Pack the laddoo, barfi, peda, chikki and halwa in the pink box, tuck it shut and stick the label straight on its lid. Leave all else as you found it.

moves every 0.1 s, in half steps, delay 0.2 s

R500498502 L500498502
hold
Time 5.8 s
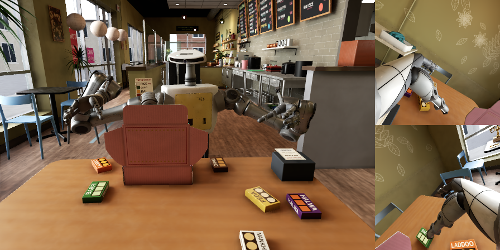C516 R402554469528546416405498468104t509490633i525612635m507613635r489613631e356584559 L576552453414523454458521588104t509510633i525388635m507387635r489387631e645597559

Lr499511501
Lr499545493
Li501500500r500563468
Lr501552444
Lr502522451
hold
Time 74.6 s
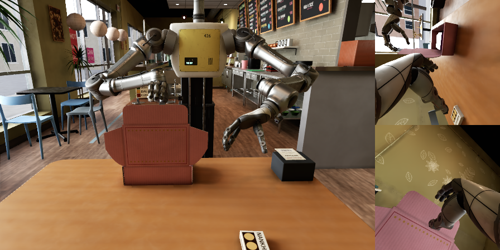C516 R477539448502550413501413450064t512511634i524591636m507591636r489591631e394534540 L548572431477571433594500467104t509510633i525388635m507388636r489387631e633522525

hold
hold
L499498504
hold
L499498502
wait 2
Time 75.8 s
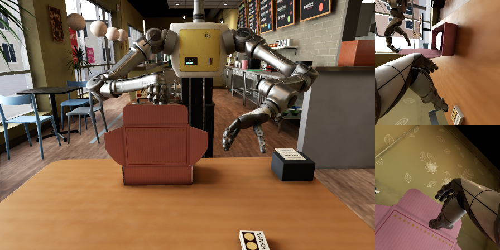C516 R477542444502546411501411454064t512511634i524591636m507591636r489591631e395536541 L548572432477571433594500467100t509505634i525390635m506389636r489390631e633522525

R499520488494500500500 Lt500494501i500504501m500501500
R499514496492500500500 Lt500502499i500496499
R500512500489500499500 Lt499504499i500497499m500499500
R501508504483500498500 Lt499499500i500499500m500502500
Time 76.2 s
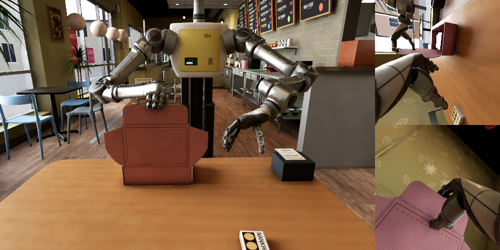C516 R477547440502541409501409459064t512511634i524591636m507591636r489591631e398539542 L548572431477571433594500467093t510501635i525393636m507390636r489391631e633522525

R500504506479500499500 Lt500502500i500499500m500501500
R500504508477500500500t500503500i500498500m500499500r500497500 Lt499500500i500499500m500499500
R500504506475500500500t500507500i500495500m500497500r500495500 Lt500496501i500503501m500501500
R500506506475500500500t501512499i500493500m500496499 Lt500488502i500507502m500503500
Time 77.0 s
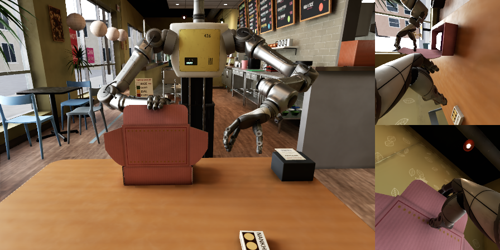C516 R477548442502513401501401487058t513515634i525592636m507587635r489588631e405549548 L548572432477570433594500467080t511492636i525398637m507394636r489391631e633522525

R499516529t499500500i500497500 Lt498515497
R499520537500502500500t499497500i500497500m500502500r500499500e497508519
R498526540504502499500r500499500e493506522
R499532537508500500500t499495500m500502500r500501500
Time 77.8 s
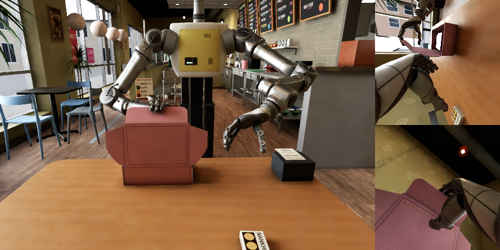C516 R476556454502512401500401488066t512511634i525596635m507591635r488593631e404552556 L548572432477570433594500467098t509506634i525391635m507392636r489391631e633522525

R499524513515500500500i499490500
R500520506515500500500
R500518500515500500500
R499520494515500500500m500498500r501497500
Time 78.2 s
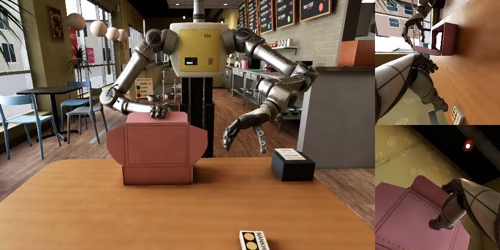C516 R477560457502521402501402479065t512511634i525591635m507592635r488592631e402552558 L548572432477570433594500467098t509506634i525391635m507392636r489391631e633522525

R498522490515500500500
R499522488515500500500m500496500
R499522488515500500500i500490500
R499520488515500500500i500489500m499495500r500497500
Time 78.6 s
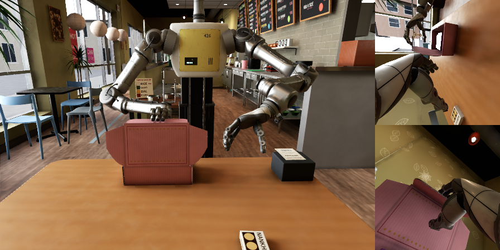C516 R477563455502529404500404471066t512511634i525592635m507593635r489591631e402551558 L548572432477570433594500467098t509506634i525391635m507392636r489391631e633522525

R498516490513500501500m499494500
Rm499492500r499499500
R498510499i499489499m500491499r499502500
Rm500492499
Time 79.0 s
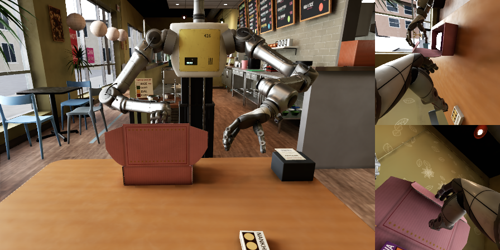C516 R477565453502534406501406466065t512511634i525590636m506594636r489589631e402551556 L548572432477570433594500467098t509506634i525391635m507392636r489391631e633522525

Rr500502500
Ri499495500
R498502500i500497500r500501500
R497494505t499496500i500502500m501501500r500504500
R499484511t499493500i500507501m501506500r500508500
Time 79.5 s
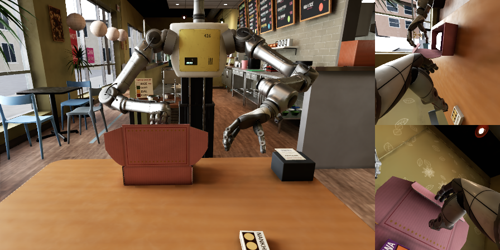C516 R477566454502535406501406465061t512511634i524586635m506589635r488591631e402551557 L548572432477570433594500467098t509506634i525391635m507392636r489391631e633522525

R498472517t498490500i500513501m501511500r500510500
R498460523504500499500t498489500i500516500m500515500r500511500e481484497
R498452532506500500500t498490500i500516499m500513500r500510500e475478498
R499450537506500500500e476480502
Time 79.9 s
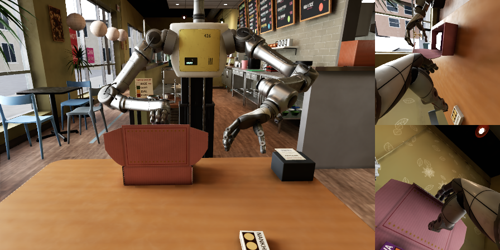C516 R476562456502536407501407464080t511502634i525598636m507599635r488601631e399549557 L548572431477571433594500467098t509506634i525391635m507392636r489391631e633522525

R500458539506500500500i500502500e481484507
R494466533504500501500i500498500e477480506
R466468511506490509500e445440495
R437466489510480516500i500499500e412394487
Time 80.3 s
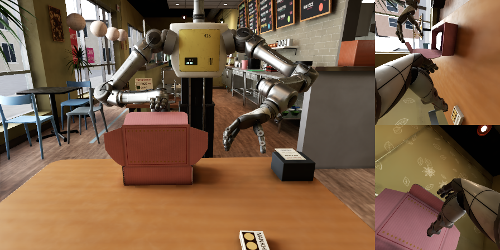C516 R476553463502540409501409460100t509494634i525610636m507609635r488609631e394545559 L548572431477570433594500467098t509506634i525391635m507392636r489391631e633522525

R422466477514474521500e402364488
R421468475512472524500e414356493 L499498502
R427470473512470524500
R432472470510472524500
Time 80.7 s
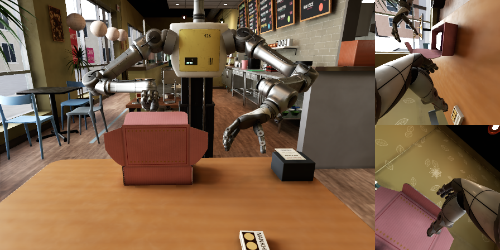C516 R464547461509548413518413454099t509494634i525609636m507609635r488609631e375520557 L548572431477571433594500467098t509506634i525391635m507392636r489391631e633522525

R437476464508472525500
R442480459508472525500
R445484456508472525500
R451488453506472525500
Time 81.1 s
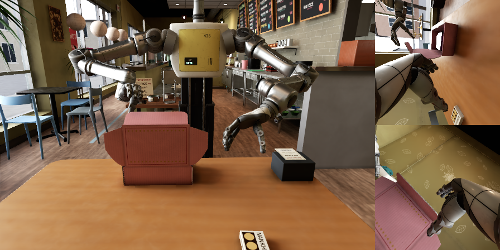C516 R450543454518556419543422455099t509494634i525608636m507609635r488609631e367496558 L548572432477570433594500467098t509506634i525391635m507392636r489391631e633522525

R456492449505472526500
R462494448505472526500
R464500447503472526500
R461506446501472527500e526602489
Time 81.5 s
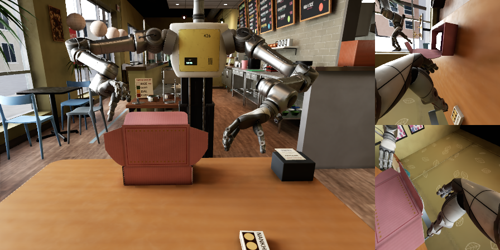C516 R440541443522563426565433463099t509494634i525608636m507609635r488609631e367491556 L548572432477571433594500467098t509506634i525391635m507392636r489391631e633522525

R458512449501474527500e535600477
R460512450499474527500
R461520454499472527500
R463522460498472525500
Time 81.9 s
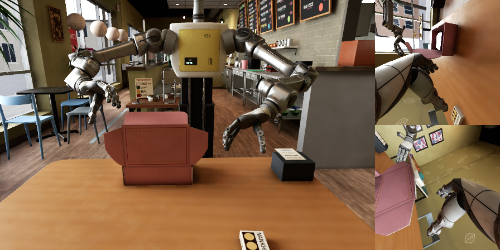C516 R432543432524568431582448477099t509494634i525608636m507609635r488609631e373509552 L548572432477571433594500467098t509506634i525391635m507392636r489391631e633522525

R459530469496472526500
R455536478495472528500
R454542491494472526500
R452546500492474527500
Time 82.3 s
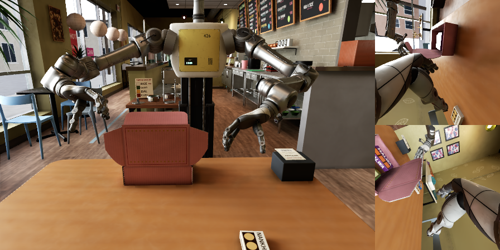C516 R423549424525571434593464497099t509494634i525608636m507609635r488609631e380514541 L548572431477571433594500467098t509506634i525391635m507392636r489391631e633522525

R451550510492474527500
R451552517492474525500e519494470
R450556523489474523500
R451554525489474523500
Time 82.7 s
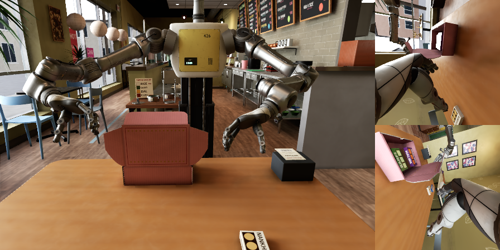C516 R412560424525572435597482517099t509494634i525608636m507609635r488609631e384514535 L548572432477571433594500467098t509506634i525391635m507392636r489391631e633522525

R462544522492482518500
R475528517495488512500
R486516512498494507500
R493506506499496504500
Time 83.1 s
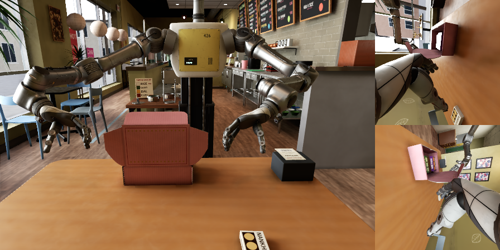C516 R403570428526571434594497534099t509494634i525608636m507609635r488609631e386515533 L548572432477571433594500467098t509506634i525391635m507392636r489391631e633522525

R499500504
R501498504500500502500
hold
hold
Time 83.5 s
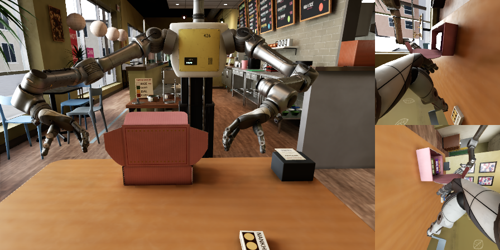C516 R401572429526571434593500536099t509494634i525608636m507609635r488609631e387515532 L548572432477571433594500467098t509506634i525391635m507392636r489391631e633522525

hold
hold
R505496503
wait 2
R503496503
